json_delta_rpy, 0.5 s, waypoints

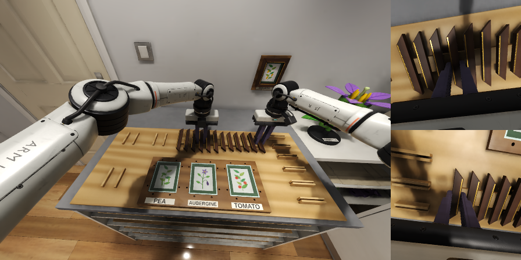R 586 -285 35, 0 0 -100, 1 100 0, 19. L 577 -5 36, 0 0 -100, -1 -100 0, 19. Base. Head 3 43. Camera 153 4 501, 73 3 -68, 4 -100 0

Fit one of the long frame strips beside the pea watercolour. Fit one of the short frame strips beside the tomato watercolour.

{"right": {"position": {"x": -6.6, "y": 7.5, "z": 31.4}, "rotation": {"roll": 0.0, "pitch": -0.1, "yaw": 4.9}, "grip": 0.06}, "left": {"position": {"x": -12.2, "y": 5.8, "z": 31.0}, "grip": 0.07}, "base": {"forward": -0.1, "left": 0.0, "turn_left": 0.0}}
